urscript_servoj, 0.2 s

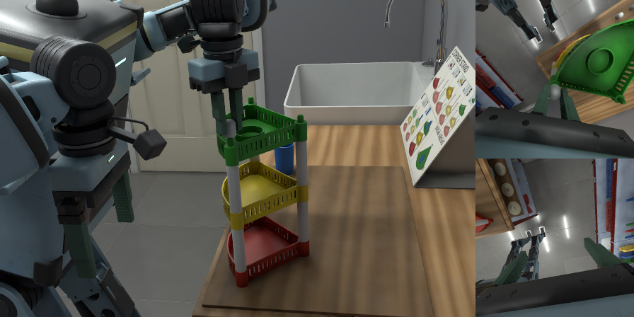R joints 113 89 -70 138 -70 107 -128, 268 -374 327, 0 0 -100, 0 -100 0, 110. L joints 122 8 -83 102 -73 95 50, 355 -36 344, 0 0 -100, 70 71 0, 21. Torso joints 480. Base. Camera 551 -901 676, -19 89 -41, 98 18 -7
servoj([1.9639, 1.5568, -1.2246, 2.4069, -1.2213, 1.8676, -2.2383]) # right
rq_move(0) # right
servoj([2.1286, 0.1420, -1.4556, 1.7739, -1.2724, 1.6657, 0.8810]) # left
rq_move(207) # left
set_torso([0.480])
set_base([0.000, 0.000, 0.0000])

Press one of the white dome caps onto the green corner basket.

servoj([1.9635, 1.5580, -1.2248, 2.4065, -1.2217, 1.8673, -2.2399]) # right
servoj([2.1139, 0.1441, -1.4660, 1.7859, -1.2890, 1.6507, 0.8861]) # left
rq_move(255) # left
